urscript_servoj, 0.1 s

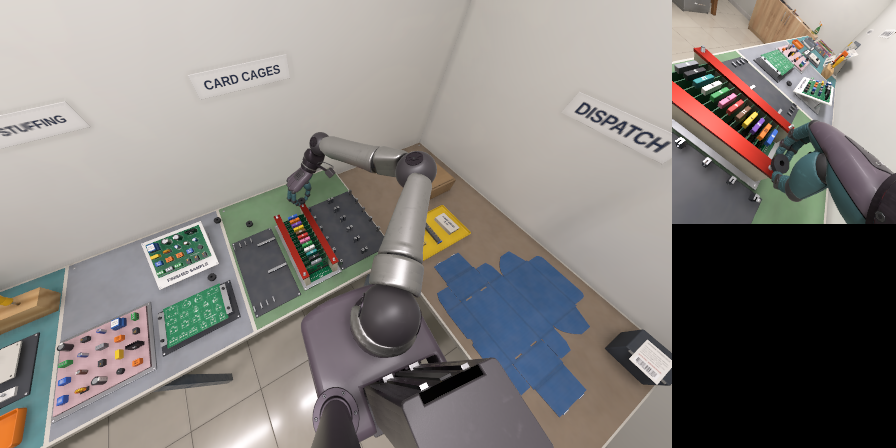R joints 37 81 71 69 -36 70 -88, 593 61 126, 0 0 -100, -25 97 0, 21, tips 15 29 124, 24 66 125, 6 65 125, -10 42 56, -22 42 51. Torso joints 807. Base. Camera 10 129 824, 52 -19 -84, -34 -94 0
servoj([0.6430, 1.4132, 1.2341, 1.2057, -0.6295, 1.2229, -1.5274])
rq_move(199)
set_thumb([0.015, 0.029, 0.124])
set_index([0.024, 0.066, 0.125])
set_middle([0.006, 0.065, 0.125])
set_ring([-0.010, 0.042, 0.056])
set_little([-0.022, 0.042, 0.051])
set_torso([0.807])
set_base([0.000, 0.000, 0.0000])

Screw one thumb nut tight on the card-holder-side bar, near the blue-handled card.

servoj([0.6345, 1.4235, 1.2288, 1.1959, -0.6325, 1.2174, -1.5305])
rq_move(238)
set_thumb([0.016, 0.043, 0.120])
set_index([0.023, 0.058, 0.123])
set_middle([0.006, 0.058, 0.122])
set_ring([-0.011, 0.042, 0.056])
